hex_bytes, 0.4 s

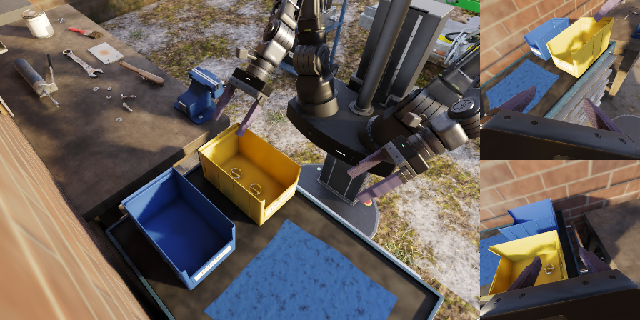R -47 573 604, -53 65 -54, -70 2 72, 88. L 273 603 417, -75 64 -18, 15 42 89, 110. Camera 1677, -2 77 64, 100 2 0

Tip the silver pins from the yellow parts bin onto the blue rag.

75180D9C47FB7F9800BAB800800800800800800000
